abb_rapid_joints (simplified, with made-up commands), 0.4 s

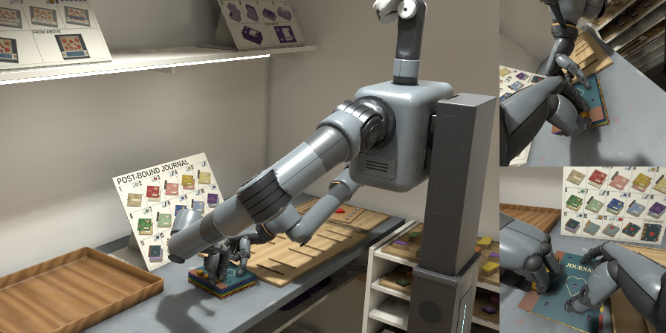R joints 36 11 -88 82 -10 -60 132, 450 183 46, 9 51 -85, 97 -23 -4, 54, tips 20 -2 124, 28 94 125, 6 44 74, -13 41 65. L joints 16 67 -50 82 -60 51 81, 429 266 50, 0 -5 -100, -11 99 -5, 10, tips 17 -30 123, 24 -56 125, 6 -58 124, -13 -40 65. Torso joints 778. Base. Camera -516 1481 806, 55 -79 -27, -82 -58 3
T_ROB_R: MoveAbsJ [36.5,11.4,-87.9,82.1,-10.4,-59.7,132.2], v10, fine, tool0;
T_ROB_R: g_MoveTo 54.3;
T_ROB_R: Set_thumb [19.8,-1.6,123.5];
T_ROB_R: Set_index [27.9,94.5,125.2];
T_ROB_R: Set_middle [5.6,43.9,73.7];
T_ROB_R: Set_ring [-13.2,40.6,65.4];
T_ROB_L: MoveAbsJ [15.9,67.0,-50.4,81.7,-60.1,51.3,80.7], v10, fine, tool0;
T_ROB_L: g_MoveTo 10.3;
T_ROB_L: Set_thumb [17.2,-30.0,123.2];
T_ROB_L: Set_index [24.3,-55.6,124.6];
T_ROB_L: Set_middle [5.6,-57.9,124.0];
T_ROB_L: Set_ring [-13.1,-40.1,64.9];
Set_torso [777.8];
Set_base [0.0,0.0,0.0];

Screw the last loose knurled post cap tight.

T_ROB_R: MoveAbsJ [36.5,10.8,-88.3,80.5,-10.2,-59.4,132.2], v20, fine, tool0;
T_ROB_R: g_MoveTo 52.4;
T_ROB_R: Set_thumb [16.5,-0.6,123.5];
T_ROB_R: Set_index [27.5,92.9,125.3];
T_ROB_R: Set_middle [5.6,43.9,73.8];
T_ROB_R: Set_ring [-13.2,40.6,65.5];
T_ROB_L: MoveAbsJ [25.7,61.0,-55.5,70.7,-64.0,69.0,64.0], v150, fine, tool0;
T_ROB_L: g_MoveTo 0.0;
T_ROB_L: Set_thumb [20.6,-65.6,107.0];
T_ROB_L: Set_index [22.2,-35.3,115.5];
T_ROB_L: Set_middle [5.6,-39.8,114.6];
T_ROB_L: Set_ring [-13.2,-40.1,61.1];
Set_base [-0.1,0.0,0.0];
